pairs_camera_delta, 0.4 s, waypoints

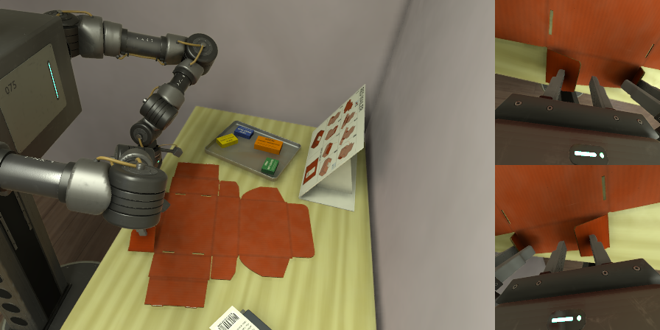R -298 171 1100, 0 62 79, -3 78 -62, 45. L -297 84 1204, -1 88 47, 0 47 -88, 48. Base. Camera 917, 8 -76 -64

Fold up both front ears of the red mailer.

R: position x=+2 y=+40 z=-35 rotation rx=-11.3 ry=+3.2 rz=-4.5 grip=-22 | L: position x=+3 y=-27 z=+45 rotation rx=+11.7 ry=+3.6 rz=-4.1 grip=-25 | base forward=+0 left=+0 turn_left=+0.0
